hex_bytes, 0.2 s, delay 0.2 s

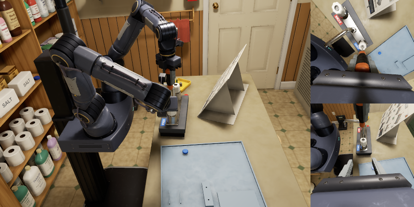R -20 587 812, 7 71 70, 100 0 -9, 58. L 9 571 1003, 0 100 0, 68 0 -73, 29. Base. Camera 867, -6 57 82, 100 10 0

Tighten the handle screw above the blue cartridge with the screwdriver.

80080080080080080077E7F87FA7FF7FE801284FFD800800800
